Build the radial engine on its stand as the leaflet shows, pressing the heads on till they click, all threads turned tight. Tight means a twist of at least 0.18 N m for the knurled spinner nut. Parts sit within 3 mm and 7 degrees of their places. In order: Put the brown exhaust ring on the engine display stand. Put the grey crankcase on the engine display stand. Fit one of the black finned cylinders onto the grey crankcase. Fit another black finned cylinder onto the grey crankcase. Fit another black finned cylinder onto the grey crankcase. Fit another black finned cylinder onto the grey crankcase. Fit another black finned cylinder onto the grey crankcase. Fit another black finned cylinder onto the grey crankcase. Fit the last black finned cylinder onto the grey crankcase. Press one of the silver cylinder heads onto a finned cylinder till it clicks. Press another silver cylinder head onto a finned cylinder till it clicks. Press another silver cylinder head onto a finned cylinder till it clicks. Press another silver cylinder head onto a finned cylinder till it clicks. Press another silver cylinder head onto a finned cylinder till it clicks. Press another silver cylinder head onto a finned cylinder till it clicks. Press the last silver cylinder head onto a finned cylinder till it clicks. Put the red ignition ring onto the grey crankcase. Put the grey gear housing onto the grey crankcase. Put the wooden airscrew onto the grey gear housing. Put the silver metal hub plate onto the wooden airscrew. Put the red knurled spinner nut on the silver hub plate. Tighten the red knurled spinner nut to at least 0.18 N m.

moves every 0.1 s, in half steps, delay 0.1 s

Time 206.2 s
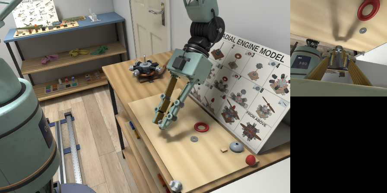C532 R506613406458576450569491428028e499440438

R496494564520454476500
R494494564524456477500
R493496571529458480500
R493496572534460484500
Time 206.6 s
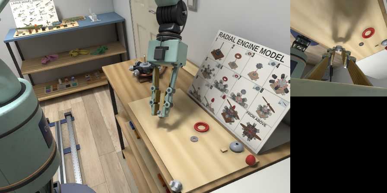C532 R504613420488588453588487454028e483425448

R494498576538462485500
R492498579543464488500
R489498583548466493500
R490500585550470497500
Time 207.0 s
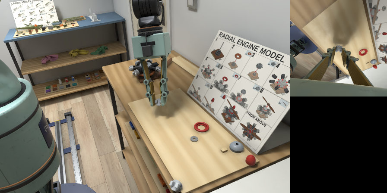C532 R502612438507597478596488476028e472415446

R490502585553472498500
R490504585553474498500
R489506583555476500500
R491508585557478501500
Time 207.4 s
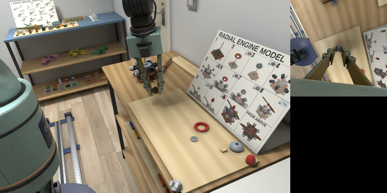C532 R500611457510599514599491493028e472412439

R489508583558480505500
R491508585557480510500
R492512587553478512500
R491518585547478514500
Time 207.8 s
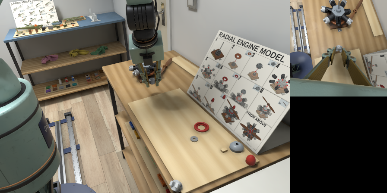C532 R497613476500588548600497506028e485422432

R495526572532482510500
R497532551520488507500
R501524526
hold
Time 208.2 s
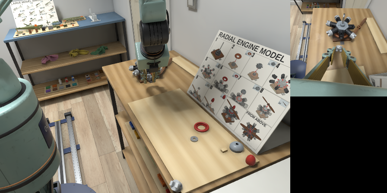C532 R495618488489579560599501516028e495433435

R507502497
hold
hold
hold
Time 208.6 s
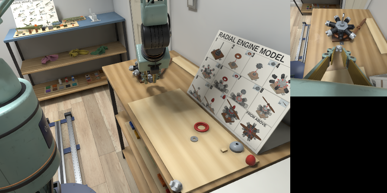C532 R496618487490579561599501516028e495434434

hold
R504502497
hold
hold
hold
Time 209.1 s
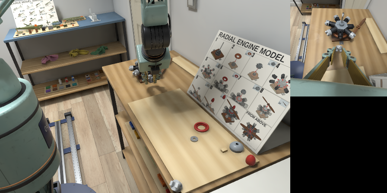C532 R496618487490579561599500515028e496434434

R500502510502498500500
R500502520504496501500
R498502533
R495500538
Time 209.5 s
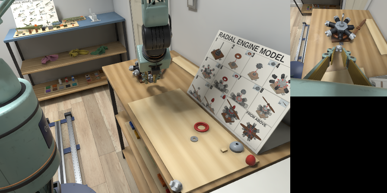C532 R496619490489578562599501517028e496435436

R494500536
R497500527
R497498519
R498498513
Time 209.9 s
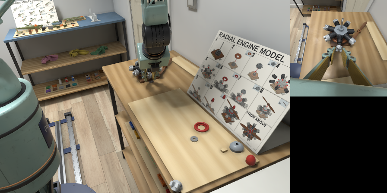C532 R495619497489578562599501517028e495435442

R498500509
R499500506
hold
hold
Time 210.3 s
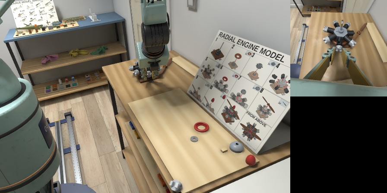C532 R495618498489578562599501517028e494435443

hold
R497498505498502500500
R495496507496504499500
R494498509
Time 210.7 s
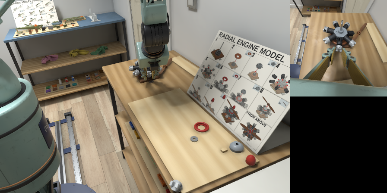C532 R495618498489578562599501517028e494435443

R497500507
hold
hold
hold
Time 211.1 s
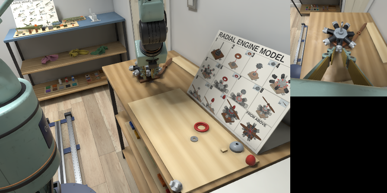C532 R494618500490579561599500515028e492434445

hold
hold
R498500502
R496500503
hold
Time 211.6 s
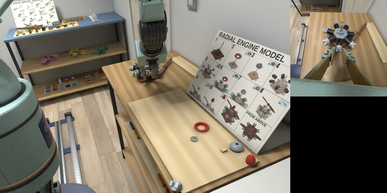C532 R494618500490579561599500515028e492434445

hold
R500500502500500500508
hold
hold
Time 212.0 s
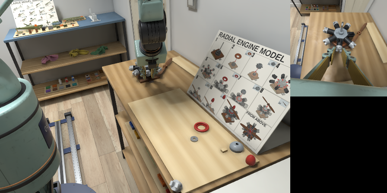C532 R494618500490579561599500515032e492434446

hold
R500500498
R502500487500498500500
R505500475500496500500
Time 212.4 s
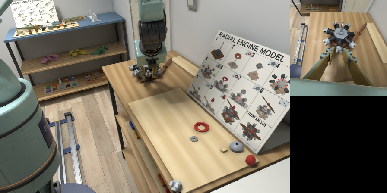C532 R494618499490579560599500516036e492434445

R508498468500496502500
R507500470500496502500
R505500481
hold
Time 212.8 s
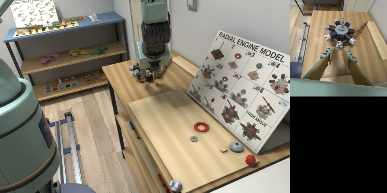C532 R495618493488579561598501518036e494434439

hold
hold
R500500500498500500474
hold
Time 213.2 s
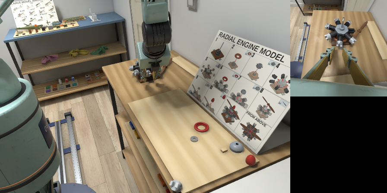C532 R495618493488579560598501518036e494434439

hold
hold
hold
hold
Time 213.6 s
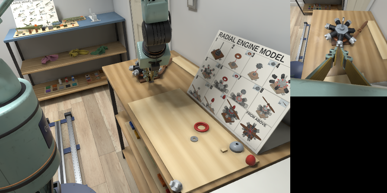C532 R495618493488579560598501519010e494434440

hold
R499502504
R497504507
R500502508
R500500508
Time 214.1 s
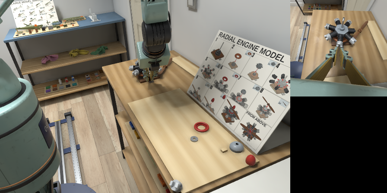C532 R495618494488579560598501518010e494434440

R501498508
R502498510
hold
hold
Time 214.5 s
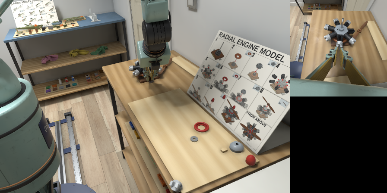C532 R495618495488579559598501518010e493433441

R499500506502500500500
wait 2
R498502511
R496502513
R497502515
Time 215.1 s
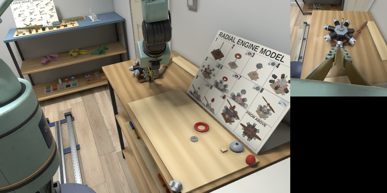C532 R495618495488579560598501518010e493433441

R497502515
R497502515
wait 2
R497502517
R495500517
hold
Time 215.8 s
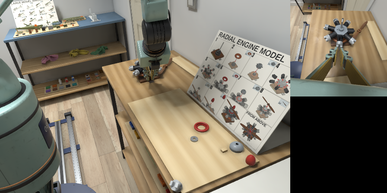C532 R495618495488580559598501518010e493433441

hold
hold
R497502519
hold
R495502519
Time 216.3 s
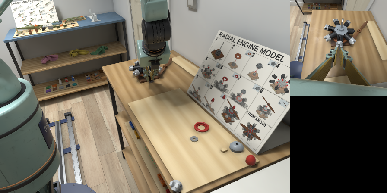C532 R495617495488580559598501518010e493433441

hold
hold
hold
R498502511502500500500
R499502504500500500500
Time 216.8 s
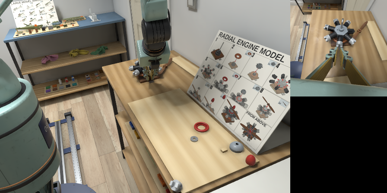C532 R495617495488580559598501518010e492433442

R499502504
hold
hold
R503484485502504500526
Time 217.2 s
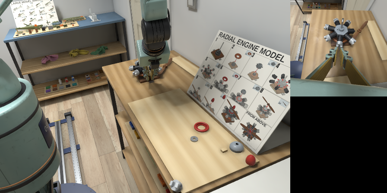C532 R495618495488580559598501518010e492433442

R507468462500508498500
R513464428493514495500
R517474405483520495500
R520482390472522493500
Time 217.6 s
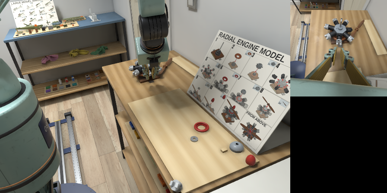C532 R497612485495582557599499510030e487424432

R521488386464522491500
R521494386455522490500
R521494384452522493500
R519494383453522497500
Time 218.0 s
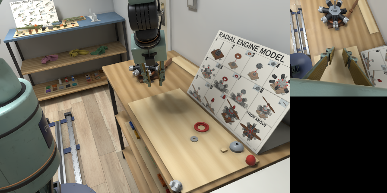C532 R502609461508593536600493495036e477413427

R523496382453522499500
R523496382451524501500
R521494384451526501500
R521494386451526501500
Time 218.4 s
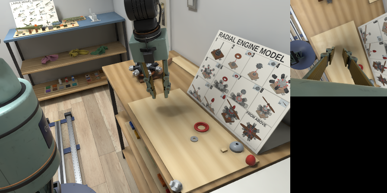C532 R506609436511599506598490481036e473410426

R523494386454528503500
R523494386454530506500
R523494384457532508500
R521496384457534512500
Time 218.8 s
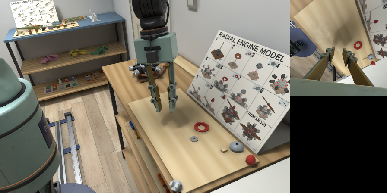C532 R510608412505597476593486465036e477413426

R519498385460536514500
R519500385460540516500
R517500385463542519500
R516504387468544522500
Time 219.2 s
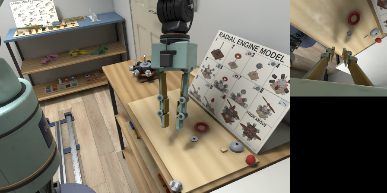C532 R514608388485588455582485444036e489424419

R514506388471546522500
R512514388477542519500
R507522395483536515500
R495534421490524510500
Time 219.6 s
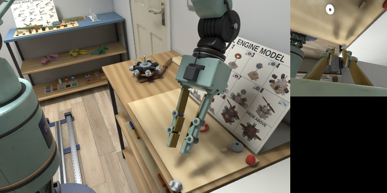C532 R517609364457576452562487423036e504440403

R489542451495512505500
R490530478
hold
R500500502498498498500
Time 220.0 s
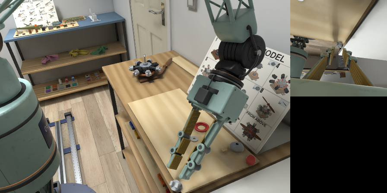C532 R515616355449573455555488418036e508447396

hold
R502504498
R497514494
R492528489
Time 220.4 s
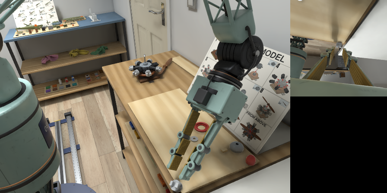C532 R515616355450573454556487418036e509448397

R488536488
R486534488
R488528490
R492520491
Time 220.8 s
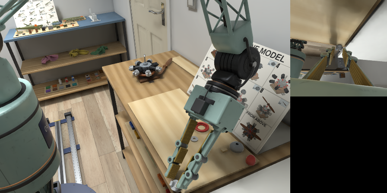C532 R513623353449573454556487418036e511453395

R495510497
hold
R500500500
hold
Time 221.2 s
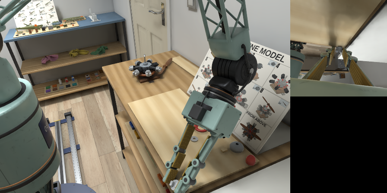C532 R512625352450573454556487418036e512454394

hold
hold
R500500500500500500490
hold
hold
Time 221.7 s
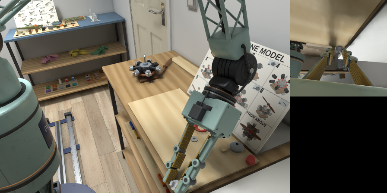C532 R512625352450573454556487418032e512454394

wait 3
R500500500500500500496
hold
hold
R498474502
R494446509
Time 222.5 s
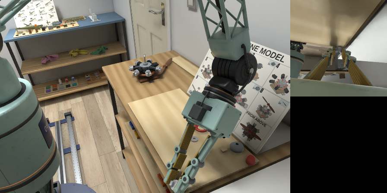C532 R512624352450573454556487418029e511452394

R480428532503494504500
R470428557505488507500
R466434582507480513500
R469444595512472518500
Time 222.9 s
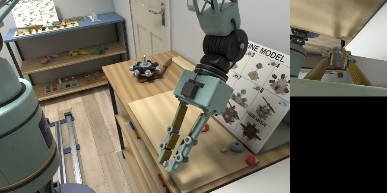C532 R507610360452574452562490422029e504441400

R476456602515464524500
R481464605517460525500
R484470609519458527500
R486474610519458527500
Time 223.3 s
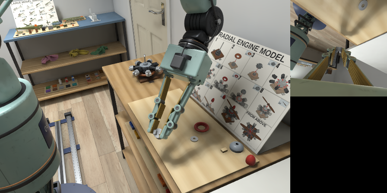C532 R502600385457572446584510447029e495430424

R490478612519456525500
R495482613521456525500
R495484615521456525500
R497488615521458525500
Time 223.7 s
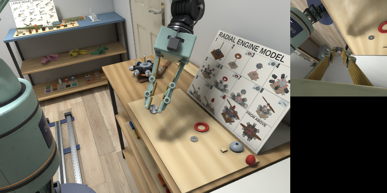C532 R500596408464572441593530480029e486427443

R501492616521456525500
R503494615521456525500
R503494615521456525500
R505496615521456525500
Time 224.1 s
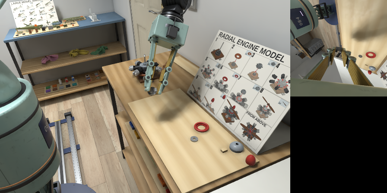C532 R501594432471574440587547515029e478425459

R508500617521456525500
R510504616521456525500
R512506616521454525500
R513506615522454522500
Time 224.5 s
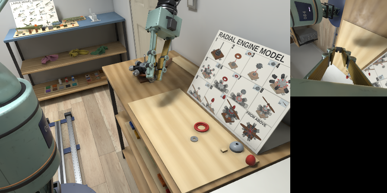C532 R502594457477577441567556548029e472427473

R513508615522456522500
R515512613521456523500
R517516615521454525500
R519516614523454524500
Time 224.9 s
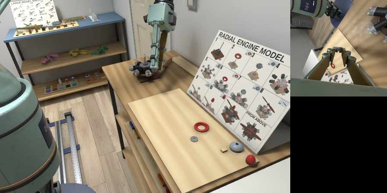C532 R505595480483582445536557573029e467430484

R521518614522454522500
R521522614522454522500
R523526614522454522500
R525528611522456522500
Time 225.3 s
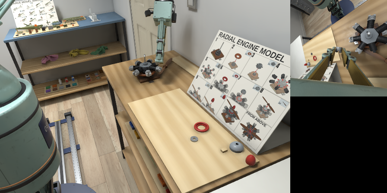C532 R510599504485586451499549587029e466437493

R528534609522460520500
R530540606519464517500
R531548600514472512500
R527554591512480508500
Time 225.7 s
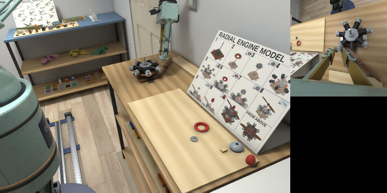C532 R516606526485589457471538588029e469449503

R512558563509488504500
R498552531
R494532509
R496512503
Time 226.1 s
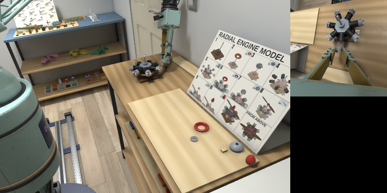C532 R516616535486590458465535587029e470458509

hold
hold
R494504499500498502500
R487506498499496504500
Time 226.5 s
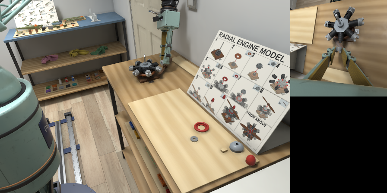C532 R516616535486590460465533587029e470457508

R483506495
R483502495
R485500495
R489500498
